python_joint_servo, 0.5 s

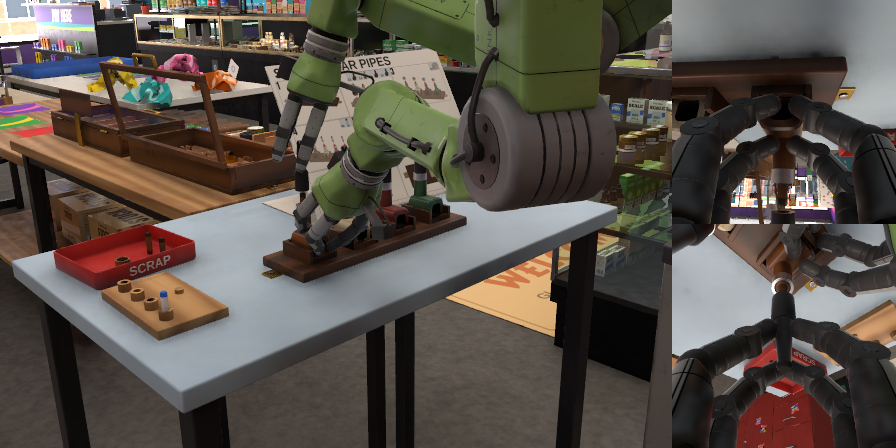R joints -33 -1 39 73 147 112 42, 501 98 167, 25 24 -94, -71 70 -1, 7, tips 19 -11 146, 18 12 146, -18 5 145, -18 -5 145. L joints -24 -25 9 107 148 62 97, 449 90 56, 65 -6 -76, 9 100 0, 5, tips 18 11 147, 18 -10 146, -18 -11 147, -18 10 147. Torso joints 833. Base. Camera -317 713 401, 72 -61 -32, -66 -75 -3
right.servo_j([-0.578, -0.011, 0.688, 1.274, 2.569, 1.959, 0.733])
right.gripper.move(0.007)
right.move_thumb(0.019, -0.011, 0.146)
right.move_index(0.018, 0.012, 0.146)
right.move_middle(-0.018, 0.005, 0.145)
right.move_ring(-0.018, -0.005, 0.145)
left.servo_j([-0.423, -0.433, 0.159, 1.867, 2.582, 1.082, 1.698])
left.gripper.move(0.005)
left.move_thumb(0.018, 0.011, 0.147)
left.move_index(0.018, -0.010, 0.146)
left.move_middle(-0.018, -0.011, 0.147)
left.move_ring(-0.018, 0.010, 0.147)
torso.move(0.833)
base.move(0.000, 0.000, 0.000)

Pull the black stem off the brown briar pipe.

right.servo_j([-0.577, -0.008, 0.706, 1.274, 2.552, 1.993, 0.715])
right.gripper.move(0.000)
right.move_thumb(0.019, 0.005, 0.139)
right.move_index(0.018, -0.013, 0.134)
right.move_middle(-0.018, -0.016, 0.133)
right.move_ring(-0.018, 0.016, 0.133)
left.servo_j([-0.418, -0.425, 0.156, 1.853, 2.593, 1.087, 1.688])
left.move_thumb(0.018, 0.010, 0.147)
left.move_index(0.018, -0.011, 0.147)
left.move_middle(-0.018, -0.014, 0.149)
left.move_ring(-0.018, 0.011, 0.148)
